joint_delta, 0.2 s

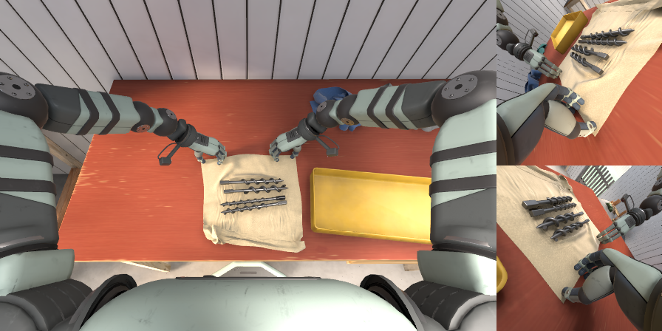R joints 100 23 31 81 0 -35 -110, 494 -115 862, 0 0 -100, -13 99 0, 36, tips 13 15 104, 17 64 105, 3 63 105, -11 64 102. L joints 102 27 32 89 2 -26 -107, 480 116 862, 0 0 -100, 1 100 0, 36, tips 13 -15 104, 18 -64 105, 4 -63 105, -11 -64 102. Torso joints 801. Base. Head 0 62. Camera 119 0 1515, 47 0 -88, 0 -100 0

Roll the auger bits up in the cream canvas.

R493497500492498498500501t500500500i500500500r500500500 L495498500494500498500501t499501500i500500500m500500500r500500500 B500500500 E501499
